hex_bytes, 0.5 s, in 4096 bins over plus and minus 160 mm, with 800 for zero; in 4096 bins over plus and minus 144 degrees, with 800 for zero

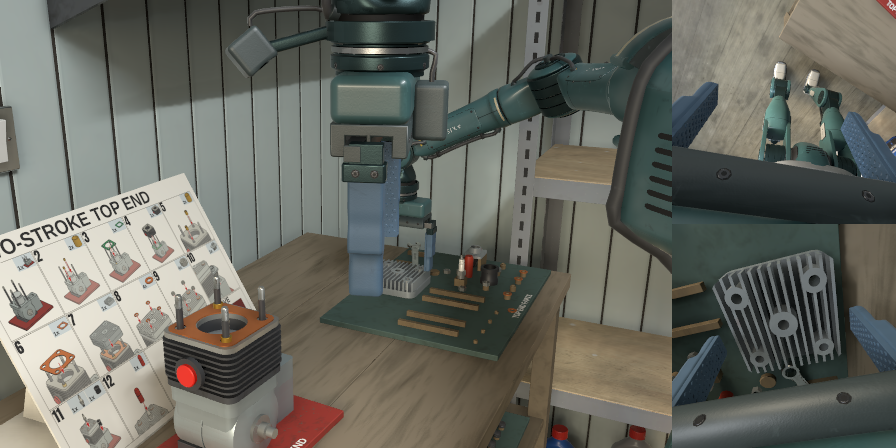R 117 453 1255, 0 100 1, -89 0 46, 110. L 28 158 465, 0 100 0, 16 0 99, 110. Base. Camera 516, 0 29 96, 100 0 0

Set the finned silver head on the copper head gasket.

8047F38C0800800800008800800800800800800000800800800
